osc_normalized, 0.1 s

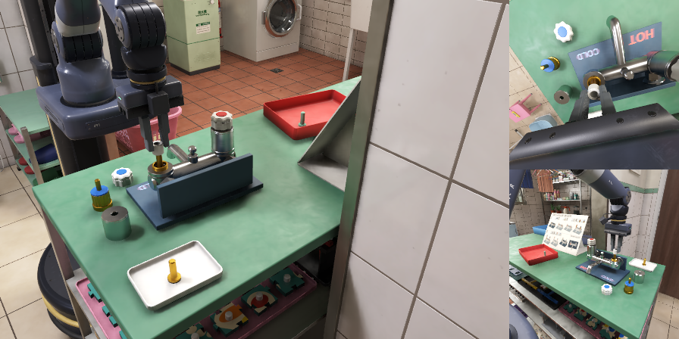R 589 -47 149, 0 1 -100, 5 100 1, 22. Base. Camera 1280 -358 552, -66 53 -54, 63 78 1

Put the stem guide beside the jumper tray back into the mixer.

[0.000, -0.001, -0.056, 0.000, 0.000, 0.000, 0.99, 0.000, 0.000, 0.000]
